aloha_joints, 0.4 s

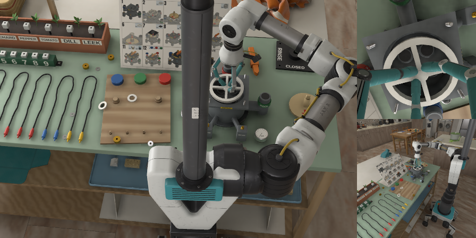R joints 92 41 -80 99 -91 99 107, 520 -116 133, 0 0 -100, -66 75 0, 11, tips 0 -4 198, 13 7 199, -14 7 199. Torso joints 292. Base. Camera -519 -12 1411, 57 4 -82, 4 -100 -2
[1.610, 0.708, -1.388, 1.726, -1.589, 1.727, 1.867, 0.06, 0.000, -0.004, 0.198, 0.013, 0.007, 0.199, -0.014, 0.007, 0.199, 0.292, 0.000, 0.000, 0.000]

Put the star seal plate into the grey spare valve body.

[1.595, 0.726, -1.378, 1.712, -1.571, 1.713, 1.837, 0.00, 0.000, 0.007, 0.193, -0.008, -0.003, 0.190, 0.007, -0.003, 0.191, 0.292, 0.000, 0.000, 0.000]
